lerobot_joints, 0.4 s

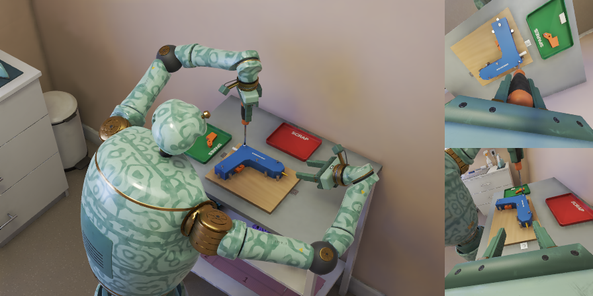R joints 84 46 -53 80 -79 105 -104, 568 -166 123, -25 88 -40, 96 27 -1, 56. L joints 131 24 -87 90 -113 127 -1, 534 91 199, 0 -1 -100, 43 90 -1, 31. Torso joints 148. Base. Camera -444 -1042 1514, 44 56 -70, 79 -61 0
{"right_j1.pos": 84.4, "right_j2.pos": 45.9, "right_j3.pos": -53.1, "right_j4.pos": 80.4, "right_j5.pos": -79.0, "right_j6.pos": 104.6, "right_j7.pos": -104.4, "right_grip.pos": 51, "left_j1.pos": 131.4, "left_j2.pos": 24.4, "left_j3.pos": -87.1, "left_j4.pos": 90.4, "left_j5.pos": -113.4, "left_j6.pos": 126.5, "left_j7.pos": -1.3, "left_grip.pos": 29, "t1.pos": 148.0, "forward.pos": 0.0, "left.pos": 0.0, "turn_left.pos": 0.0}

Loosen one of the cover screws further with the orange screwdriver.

{"right_j1.pos": 84.2, "right_j2.pos": 45.7, "right_j3.pos": -53.3, "right_j4.pos": 80.0, "right_j5.pos": -79.1, "right_j6.pos": 104.6, "right_j7.pos": -104.8, "right_grip.pos": 52, "left_j1.pos": 125.7, "left_j2.pos": 24.3, "left_j3.pos": -80.6, "left_j4.pos": 91.1, "left_j5.pos": -122.9, "left_j6.pos": 133.9, "left_j7.pos": 51.1, "left_grip.pos": 0, "t1.pos": 149.8, "forward.pos": 0.0, "left.pos": 0.0, "turn_left.pos": 0.0}
